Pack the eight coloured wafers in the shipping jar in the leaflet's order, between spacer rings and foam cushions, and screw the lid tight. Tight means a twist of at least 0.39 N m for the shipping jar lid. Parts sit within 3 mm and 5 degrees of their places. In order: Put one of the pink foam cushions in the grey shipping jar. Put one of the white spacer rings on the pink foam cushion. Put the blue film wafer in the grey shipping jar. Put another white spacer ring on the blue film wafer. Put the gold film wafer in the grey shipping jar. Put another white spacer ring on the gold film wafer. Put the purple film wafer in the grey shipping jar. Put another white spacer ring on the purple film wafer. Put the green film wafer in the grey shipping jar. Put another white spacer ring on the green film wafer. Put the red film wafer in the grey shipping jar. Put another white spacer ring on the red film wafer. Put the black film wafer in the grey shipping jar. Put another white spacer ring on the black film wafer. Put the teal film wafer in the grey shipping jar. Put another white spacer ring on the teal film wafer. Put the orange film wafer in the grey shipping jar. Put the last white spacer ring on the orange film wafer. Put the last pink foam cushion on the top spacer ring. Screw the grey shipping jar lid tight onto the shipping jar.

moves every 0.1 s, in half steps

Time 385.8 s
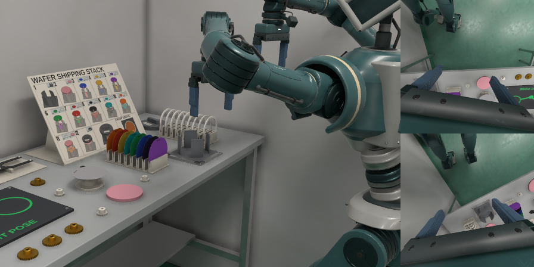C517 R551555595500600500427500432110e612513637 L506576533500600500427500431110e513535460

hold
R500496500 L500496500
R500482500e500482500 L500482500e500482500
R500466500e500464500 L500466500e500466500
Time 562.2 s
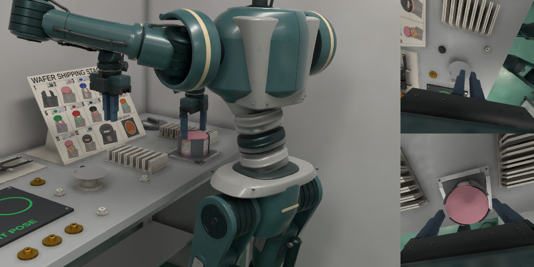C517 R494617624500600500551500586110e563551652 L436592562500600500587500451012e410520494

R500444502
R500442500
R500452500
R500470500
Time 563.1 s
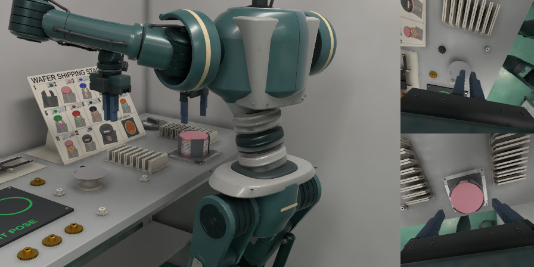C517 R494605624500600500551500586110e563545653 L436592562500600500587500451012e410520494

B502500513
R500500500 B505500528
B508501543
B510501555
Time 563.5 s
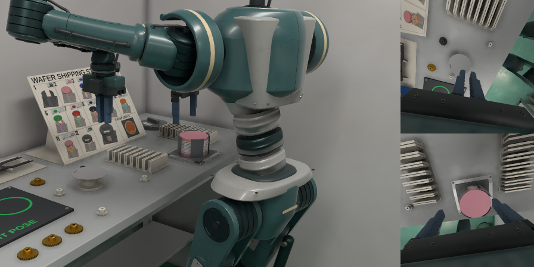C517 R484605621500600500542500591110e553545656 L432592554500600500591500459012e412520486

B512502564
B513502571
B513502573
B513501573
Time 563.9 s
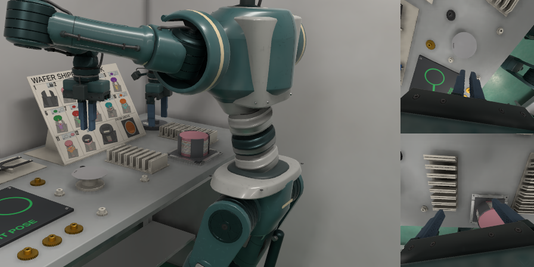C517 R462605611501600500523500597110e523545660 L425592535500600500598500479012e420520465

B512501570
B511501562
B510502552
B508501541
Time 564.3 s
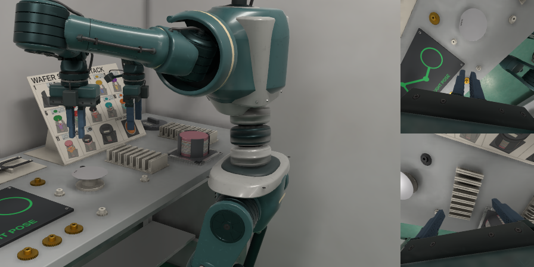C517 R446605600501600500505500600110e495545658 L423592518500600500600500497012e431520447

B505501527
B502500512
hold
hold
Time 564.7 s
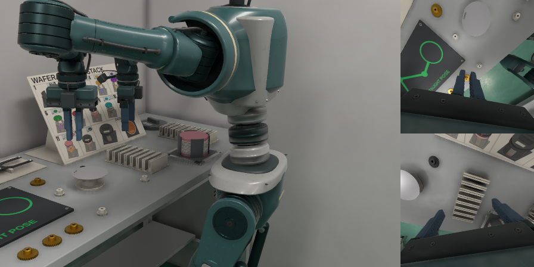C517 R443605597501600500502500600110e488545657 L423592515500600500600500500012e434520443

hold
hold
R501502516500504500460
R502504540500508500460
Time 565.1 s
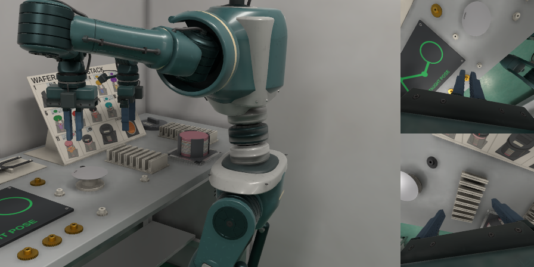C517 R443605600501600500504500600104e489545658 L422592515500600500600500500012e434520443

R504510570500514500460
R505512590500518500461
R508514602500520500500
R508512604500520500500
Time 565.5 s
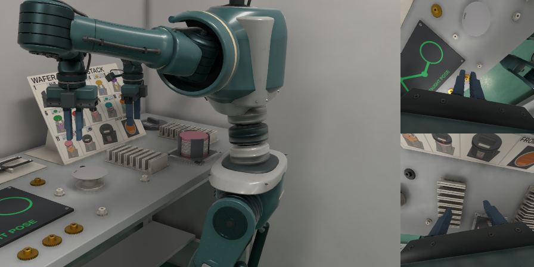C517 R445608619501600500517500599068e501545665 L423592515500600500600500500012e434520443

R506514606500522500500
R506514606500522500500
R506514604500522500500
R506514604500522500500e541488514
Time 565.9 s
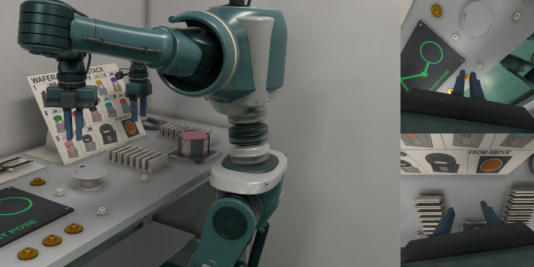C517 R446611642501600499533500595061e513545670 L423592515500600500600500500012e434520443

R506514606502522500500e539488512
R506512606502520500500
R508514604500520500500
R506514606500522500500
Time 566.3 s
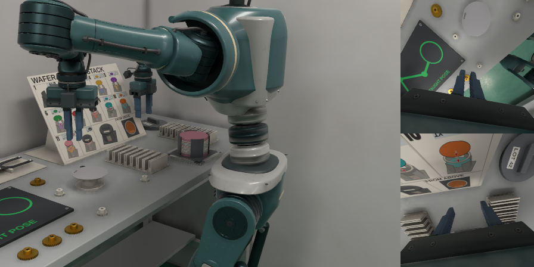C517 R447613662501600499545500589061e520543672 L423592515500600500600500500012e434520443

R506514608502522500500
R504514604502520502500
R504514604500520502500
R506514604500522500500
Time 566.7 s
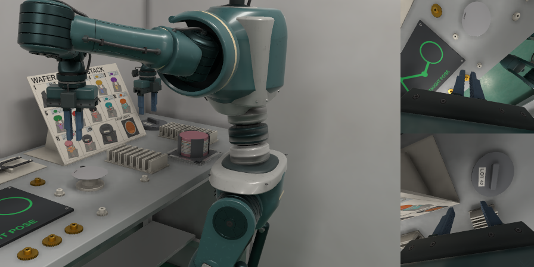C517 R449616688500600499560501580061e521545672 L423592515500600500600500500012e434520443

R506516596502520500500
R505518588502518500500
R502526570502518500500e465510488
R501534552502516500500e463510488
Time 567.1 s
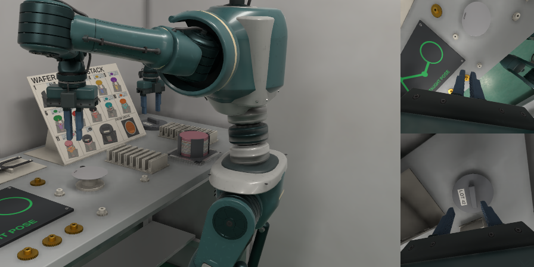C517 R450621705500600500571500571061e515547670 L423592515500600500600500500012e434520443

R500526528502510500500e475512491
R499514510
R500506500
hold
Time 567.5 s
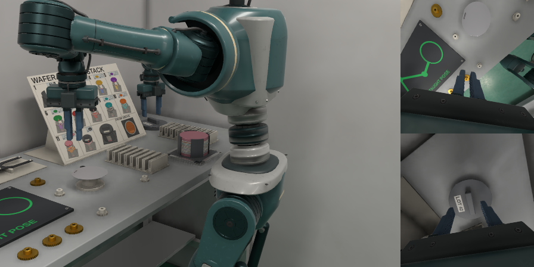C517 R450624707500600500573500568061e511549669 L423592515500600500600500500012e434520443

hold
hold
R504510502500500502484
R508520504500498502500
R508528504
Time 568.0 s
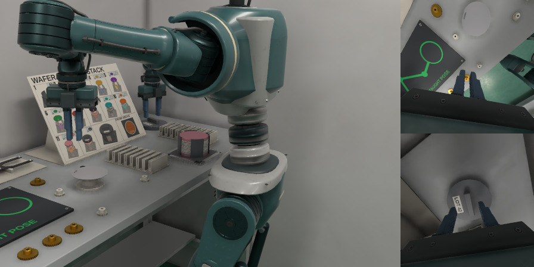C517 R451626708500600500573500569046e512550669 L423592515500600500600500500012e434520443

R504530502498498500500
R502528502
R500522500
R500512500
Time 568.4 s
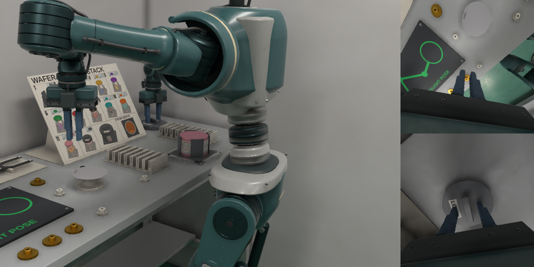C517 R452632708500600499572501569045e510553667 L422592515500600500600500500012e434520443

hold
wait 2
R500502500500500500460
R500502500500500500460
R500502500500500500460
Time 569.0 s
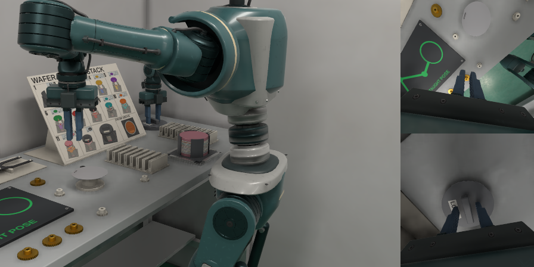C517 R452632708500600500572501569034e510553667 L423592515500600500600500500012e434520443

R500502500500500500466
hold
hold
hold
hold
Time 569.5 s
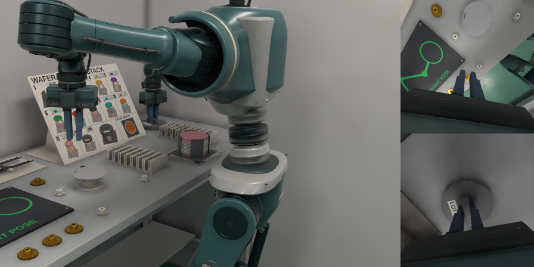C517 R452632708500600500572501569015e510553667 L423592515500600500600500500012e434520443

R500492498500498500500
R502474498500492500500
R509450485500484500500
R520430463500476500500
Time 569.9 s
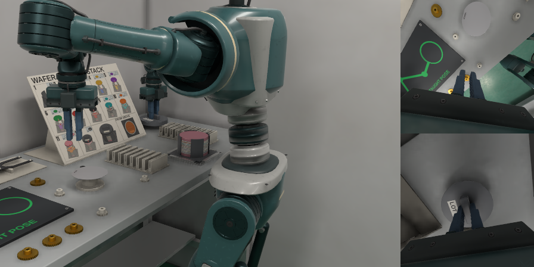C517 R452627707500600500568500574015e514550669 L422592515500600500600500500012e434520443

R532430438500472500500
R541450419498470500500
R537468404498470498500e567472510
R522474395498472498500
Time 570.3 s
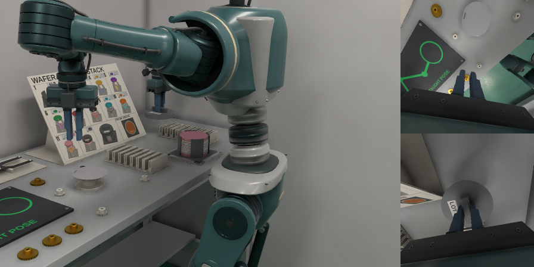C517 R460615688500600501548500588015e531543673 L423592515500600500600500500012e434520443

R506476391498472498500
R494476390500472500500
R484476395500472500500
R480476393498472500500
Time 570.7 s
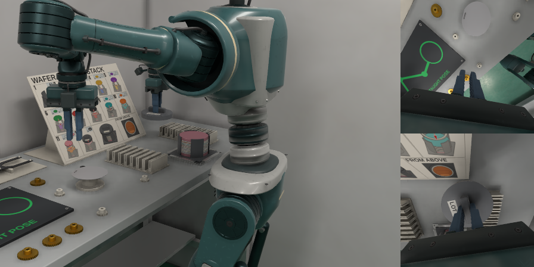C517 R459610668500600501531499595015e533542674 L423592515500600500600500500012e434520443

R478476393498474498500
R476476393500474500500e454494497
R476476395500474500500
R478478395500474500500
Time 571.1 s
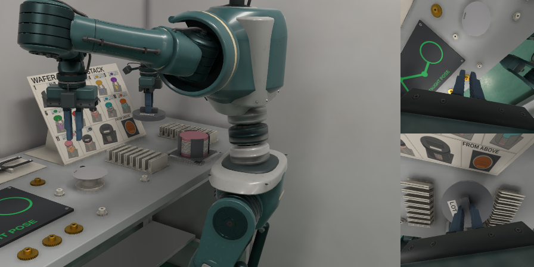C517 R453605642500600501510499600015e523541673 L423592515500600500600500500012e434520443

R478478399500474500500
R479480409498476500500
R484484433498482498500
R492492464500490500500
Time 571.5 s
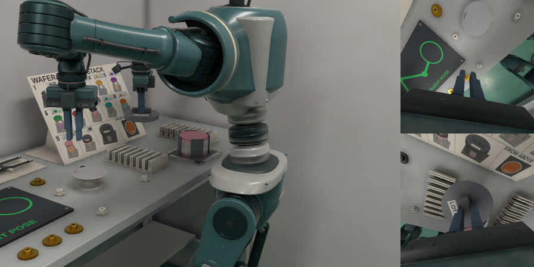C517 R450601626500600500495500600015e511542670 L422592515500600500600500500012e434520443

R497496486
hold
hold
hold
B499500496
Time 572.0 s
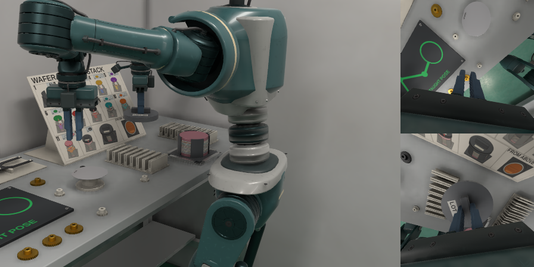C517 R449601624500600501494499600015e510542669 L422592515500600500600500500012e434520443

B497500486
B495500472
R502500500 B492499457
B490499444
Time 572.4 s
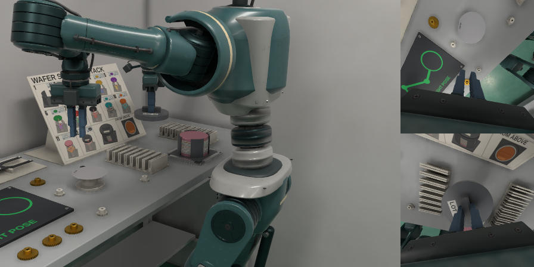C517 R458601629500600501501499600015e521542669 L423592522500600500600500492012e429520450

B488500435
B487500429
B487500428
B487500428
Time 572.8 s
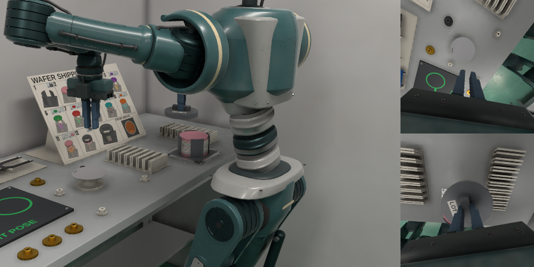C517 R486601640500600501524499597015e553542666 L428592544500600500595500470012e418520469

B487500432
B489499440
B491499450
B493500463
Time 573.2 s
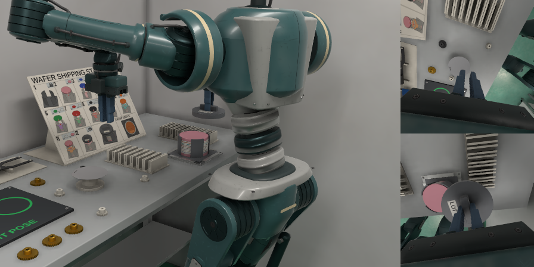C517 R507601644500600501539499592015e581542657 L434592558500600500589500455012e412520489

B496500478
hold
hold
hold
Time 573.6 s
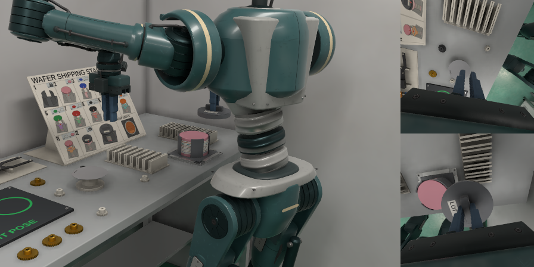C517 R512601644500600501543499590015e586542654 L435592562500600500588500452012e411520493

hold
hold
R491502488500496500500
R479506475500492500500
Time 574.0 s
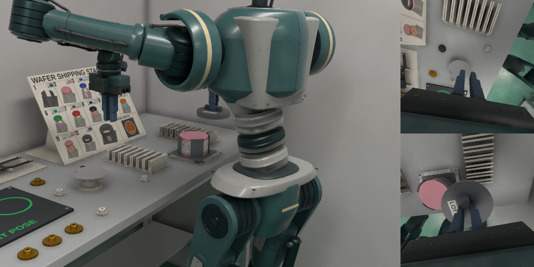C517 R511601643500600501542499591015e585542655 L436592561500600500588500452012e411520493

R461510454500486500500
R448514439500480500500
R446516435500478500500
R448520439498480500500
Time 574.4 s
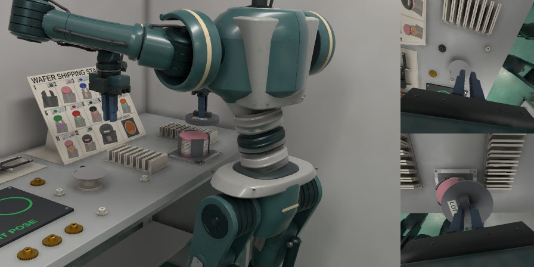C517 R501604632500600501530499595015e572545655 L435592561500600500588500452012e411520493

R459528450498480502500
R472534468500482502500
R487526483500488500500
R496512494
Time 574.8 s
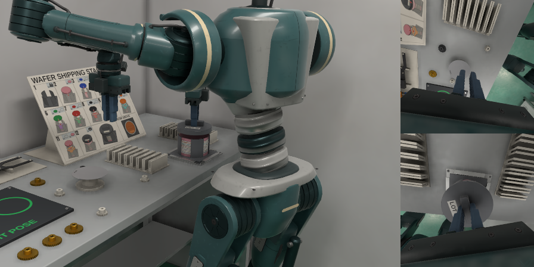C517 R495610624500600500517500598015e563549654 L436592561500600500588500452012e411520493

R500506500
R500502500
hold
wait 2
R498506500498500498500
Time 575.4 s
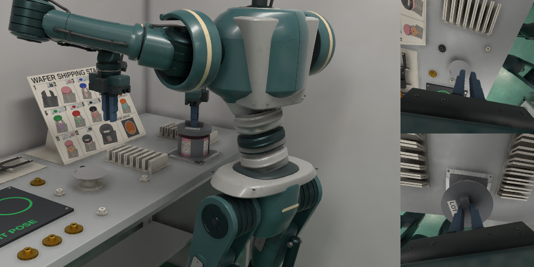C517 R495611624500600500518500598015e563549654 L436592561500600500588500452012e411520493

R498514500
R500518500500500498500
R500516500
R500510500
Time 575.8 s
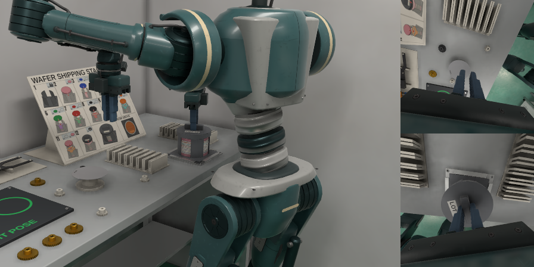C517 R495614624501600500517500598015e562551653 L436592561500600500588500452012e411520493

hold
hold
R500502500
R500506500
R500512500
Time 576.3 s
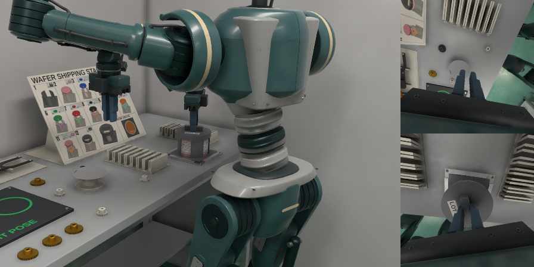C517 R495615624501600500518500598015e562551653 L436592561500600500588500452012e411520493

R500512500
R500508500500504500500
R500508500500524500500
R500506500500548498500
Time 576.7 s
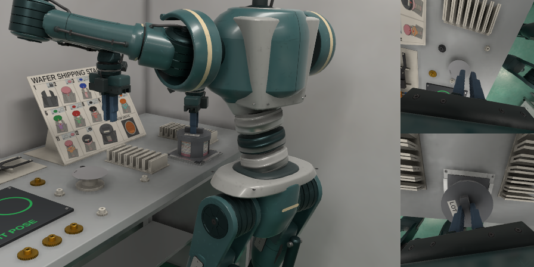C517 R495616624501600500520500598015e563552653 L436592561500600500588500452012e411520493

R500506500502570498500
R500506500502588498500
R500506500504596498500
R500504500504598498500
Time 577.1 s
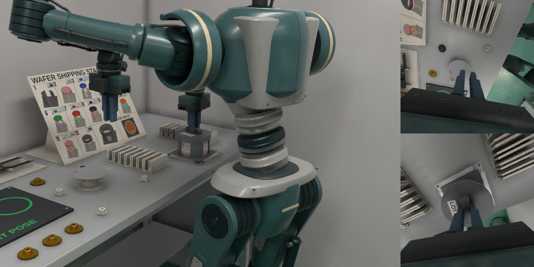C517 R495616624501600499568500573015e564555652 L436592561500600500588500452012e411520493

R500504500504598498500
R500506500504598498500
R500506502504598498500
R500506502504600498500
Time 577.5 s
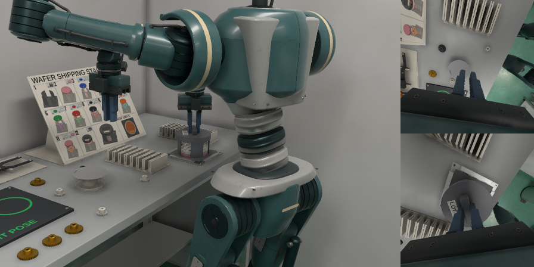C517 R495616624501600499599500512015e564559651 L436592561500600500588500452012e411520493

R500506500504600496500
R500504500504598496500
R500506500504598496500
R500506500504598496500
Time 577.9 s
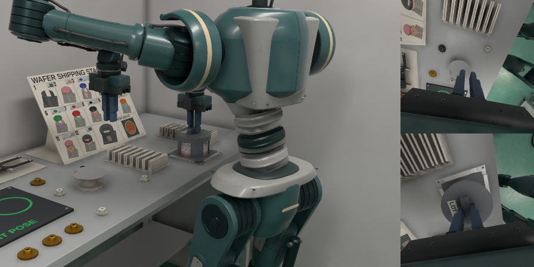C517 R495617624500600499577499437015e565563650 L436592561500600500588500452012e411520493

R500504500504600496500
R500504500502598496500
R500506500502598498500
R500506498502598498500
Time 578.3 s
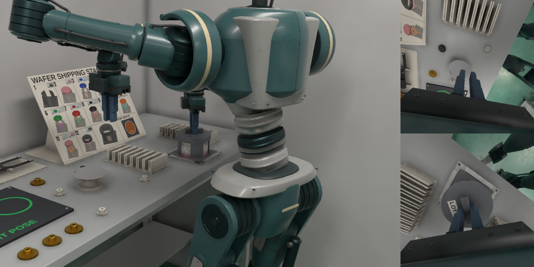C517 R495617624500600499517499401015e566567648 L436592561500600500588500452012e411520493

R500506498502598498500
R500506498502598498500
R500506498502598498500
R500504498502598498500
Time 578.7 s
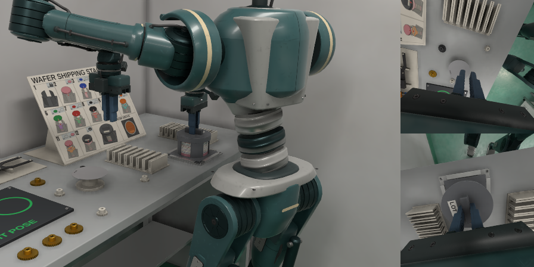C517 R495617624501600499456500410015e566572646 L436592561500600500588500452012e411520493

R500506498502594498500
R500506498502584498500
R500504498502566498500
R500506498502548498500
